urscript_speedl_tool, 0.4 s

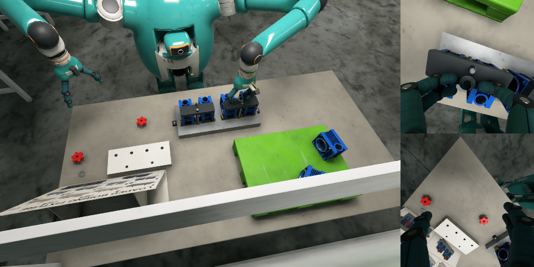R -455 599 540, 0 100 0, 51 0 86, 126, tips 0 -75 145, 12 74 146, -12 74 146. L 163 691 566, 0 100 0, -91 0 -42, 33, tips 0 26 129, 12 -24 130, -12 -24 130. Base. Camera 822, -1 87 50, 100 1 0

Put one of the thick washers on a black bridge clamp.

speedl(in_tool([-0.032, -0.088, 0.065, 0.00, 0.00, 0.20]), a=5) # right
rq_move(40) # right
set_thumb([0.000, 0.032, 0.001]) # right
set_index([0.000, -0.033, 0.000]) # right
set_middle([0.000, -0.032, 0.000]) # right
speedl(in_tool([-0.005, -0.022, -0.096, 0.00, 0.00, 0.00]), a=5) # left
rq_move(188) # left
set_thumb([0.000, 0.000, 0.000]) # left
set_index([0.000, 0.000, 0.000]) # left
set_middle([0.000, 0.000, 0.000]) # left
set_base([0.000, 0.000, 0.000])
